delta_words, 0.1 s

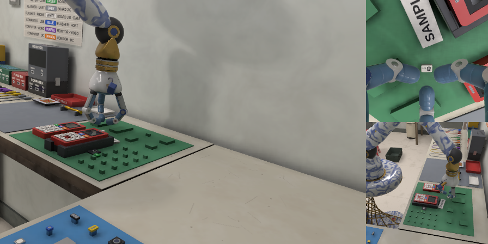R -197 241 823, 0 100 -1, -99 0 11, 18, tips 0 -17 133, 15 9 133, -15 8 132. Base. Camera 1122, 3 24 97, 99 -13 0

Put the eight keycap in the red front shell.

R down 14 away 1 tipaway 0 open 1t500500500i500500500m500500500 B500500500
